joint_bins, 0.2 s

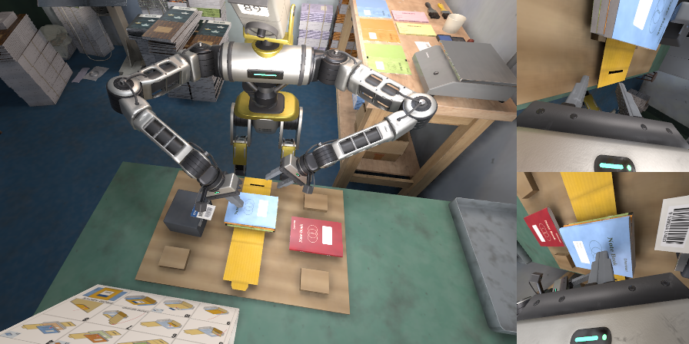R joints 100 35 -110 94 -65 50 51, 477 -50 91, 3 49 -87, -4 -87 -49, 0. L joints 90 53 -113 121 -77 31 49, 356 58 51, 1 -69 -72, -8 -72 69, 50. Torso joints 354. Base. Camera 847 43 790, -58 -5 -81, -9 100 0

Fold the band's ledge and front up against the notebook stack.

127 127 129 126 129 129 127 0 123 124 132 122 142 132 120 116 128 128 128 128
